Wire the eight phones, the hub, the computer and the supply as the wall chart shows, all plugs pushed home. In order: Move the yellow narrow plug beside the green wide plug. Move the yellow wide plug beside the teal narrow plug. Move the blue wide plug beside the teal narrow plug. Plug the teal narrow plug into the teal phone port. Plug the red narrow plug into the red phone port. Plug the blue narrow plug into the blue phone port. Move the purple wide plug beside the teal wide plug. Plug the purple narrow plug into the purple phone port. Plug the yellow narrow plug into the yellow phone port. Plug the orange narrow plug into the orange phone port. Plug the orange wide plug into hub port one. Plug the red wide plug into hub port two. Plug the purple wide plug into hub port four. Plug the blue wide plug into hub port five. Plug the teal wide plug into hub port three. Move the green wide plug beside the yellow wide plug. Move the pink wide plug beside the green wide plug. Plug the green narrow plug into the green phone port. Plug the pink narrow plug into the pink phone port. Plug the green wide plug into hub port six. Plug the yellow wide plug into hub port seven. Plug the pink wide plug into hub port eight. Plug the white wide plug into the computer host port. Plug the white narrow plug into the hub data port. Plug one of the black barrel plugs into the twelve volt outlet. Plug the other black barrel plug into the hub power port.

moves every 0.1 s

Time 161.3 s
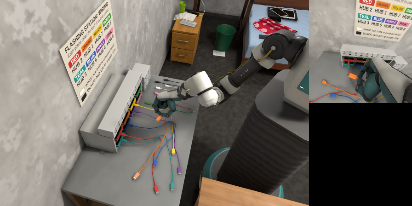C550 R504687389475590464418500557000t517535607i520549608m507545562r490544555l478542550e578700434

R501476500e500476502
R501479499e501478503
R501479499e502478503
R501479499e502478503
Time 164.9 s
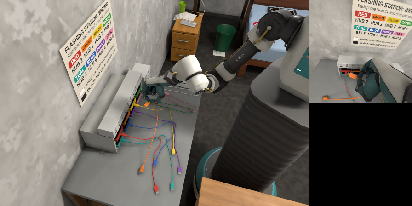C550 R493675394473590465420500561000t517535607i520549608m507545562r490544555l478542550e571685436

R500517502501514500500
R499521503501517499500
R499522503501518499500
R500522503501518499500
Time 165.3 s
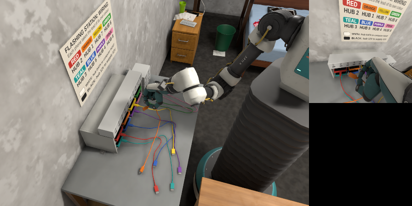C550 R492683396467591473436500577000t517535607i520549608m507545562r490544555l478542550e576687428

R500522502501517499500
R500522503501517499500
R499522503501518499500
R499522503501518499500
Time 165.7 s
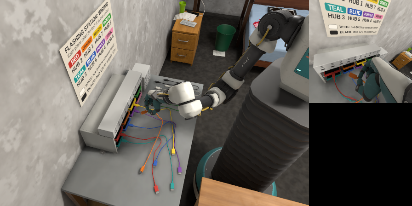C550 R491693398463592483458500591000t517537606i520547607m507545562r490544555l478542550e578687423

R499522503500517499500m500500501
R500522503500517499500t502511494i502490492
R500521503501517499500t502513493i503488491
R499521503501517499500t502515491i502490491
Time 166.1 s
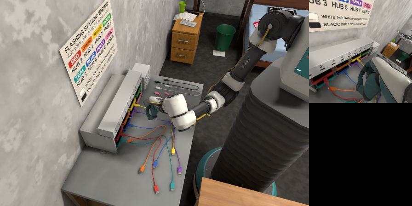C550 R490702399462592492479500598000t517537606i520547607m507545563r490544555l478542550e577686418

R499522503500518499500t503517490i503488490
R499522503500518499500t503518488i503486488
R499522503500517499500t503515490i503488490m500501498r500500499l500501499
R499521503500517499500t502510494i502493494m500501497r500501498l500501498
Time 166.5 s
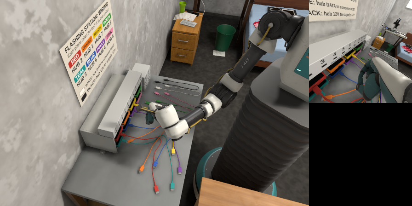C550 R489714401463593504508499600000t517538606i520548607m507545562r490544555l478542550e573684414

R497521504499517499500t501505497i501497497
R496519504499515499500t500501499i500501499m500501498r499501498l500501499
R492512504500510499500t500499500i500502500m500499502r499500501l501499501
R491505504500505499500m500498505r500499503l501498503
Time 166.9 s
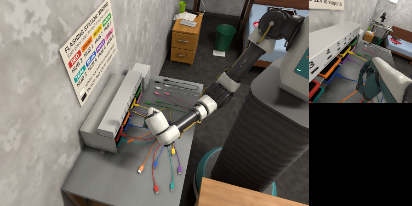C550 R487722403465593510528500596000t517538605i520549606m507546559r490544554l477543549e567679410

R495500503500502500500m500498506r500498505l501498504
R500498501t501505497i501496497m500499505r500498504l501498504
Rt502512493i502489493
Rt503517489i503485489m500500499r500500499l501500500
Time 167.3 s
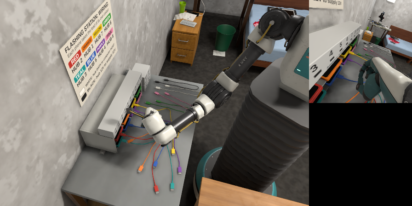C550 R485723404466593511531499595000t517539604i521549606m507544567r490541559l479540554e565678410

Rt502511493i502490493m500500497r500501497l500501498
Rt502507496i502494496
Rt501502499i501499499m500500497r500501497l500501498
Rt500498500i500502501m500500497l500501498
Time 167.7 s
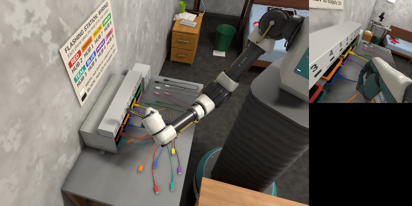C550 R485723404466593511530499595000t517538605i520549606m507544563r490542556l478541551e565678410

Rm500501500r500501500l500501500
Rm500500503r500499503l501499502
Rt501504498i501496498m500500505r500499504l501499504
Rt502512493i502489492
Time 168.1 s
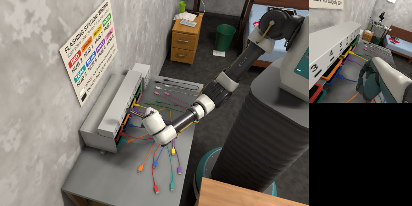C550 R485723404466593511530499595000t517537604i520550606m507544565r490542558l478541553e565678410

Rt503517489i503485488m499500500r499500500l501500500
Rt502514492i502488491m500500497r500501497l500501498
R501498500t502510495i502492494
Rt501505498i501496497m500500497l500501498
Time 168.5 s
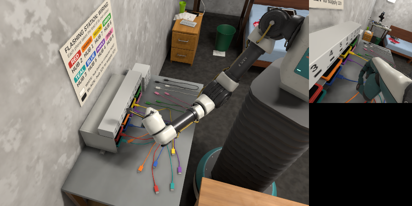C550 R485723404466593511530499595000t517538604i520549606m507544564r490542557l478541552e565678410

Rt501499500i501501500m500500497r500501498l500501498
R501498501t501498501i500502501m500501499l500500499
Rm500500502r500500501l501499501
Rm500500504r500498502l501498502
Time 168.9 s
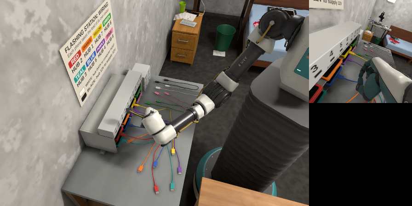C550 R485723404466593511530499595000t518537605i520551607m507545563r490543556l478542551e565678410

R502499499500497500500t500499500i500502500m500500504r500498503l501499503
R504501499500492500500t500495501i499508501m500500506r500497503l500499503
R506504498500485500500t500492501i498513501m500500506r500499505l501499506
R508506498500479501500t500493501i498512501m500500506l500499505
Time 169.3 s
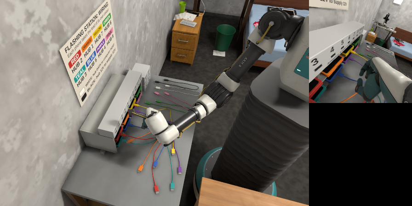C550 R486724404465593507519499598004t518532606i519559607m507544570r490540560l479540555e569681412

R510507497499475501500m500499505r500500503l500499504
R510507497499473501500r500500502l500500502
R510507496500473501500i499500500r500500502
R509507496500473501500i500499500r500500502
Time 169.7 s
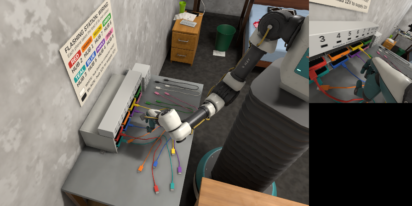C550 R489727402464593493481500598011t518528606i518566608m507543575r490540564l479539559e580688421

R508508497500475501500r500500502
R507507498499479501500
R505507498499484501500
R503507498500488501500
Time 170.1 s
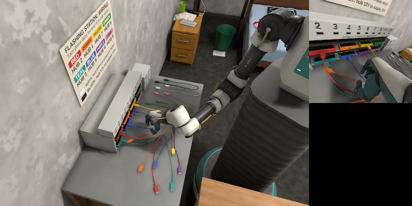C550 R492731400467593482452500588011t518528606i518565608m507543575r490540566l479539559e588691430

R502505499500493500500
hold
hold
hold
hold
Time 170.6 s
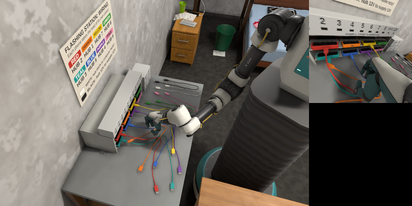C550 R492733400469593480447500585011t518528606i518565608m507543575r490540566l479539559e589692432

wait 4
R500499499
hold
hold
R495505497
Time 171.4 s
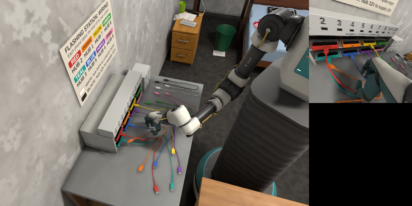C550 R492733400469593480447500585011t518528606i518565608m507543575r490540566l479539559e589692432

R489511494
R486516492
R487517493
R492515495
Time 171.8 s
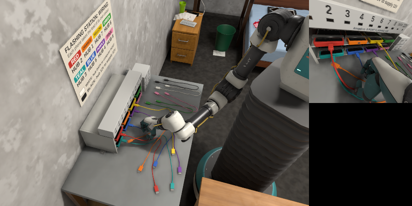C550 R486740397469593480447500585011t518528606i518565608m507543575r490540566l479539559e584690427

R497511498
R500505499
hold
Rt500501500
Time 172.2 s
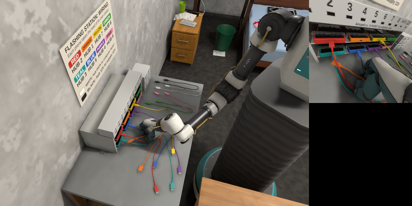C550 R486743397469593480447500585011t518528606i518565608m507543575r490540566l479539559e583690426

hold
Ri499501500
hold
Rt500502500i500498500
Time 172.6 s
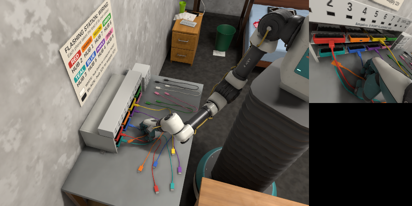C550 R486743397469593480447500585010t518529606i517566608m507543575r490540566l479539559e583690426

Rt500505500i501495500
Ri501495500
Ri501495500
Ri500495500
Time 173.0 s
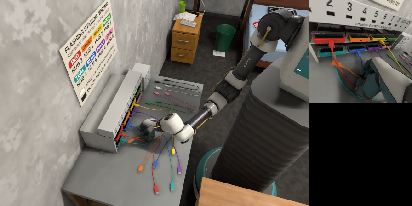C550 R486743397469593480447500585003t518534606i518560608m507543575r490540566l479539559e583690426

Ri500495500
Rt500502500i501495500
Rt500503500i501494499
Rt500503500i501495499
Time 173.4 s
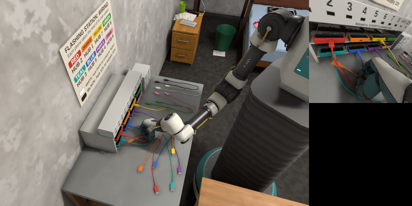C550 R486743397469593480447500585000t518536607i519553608m507543575r490540566l479539559e583690426

Rt499503500i500495499
Rt499503500i500495499
Rt500505499i501495498
Rt500505499
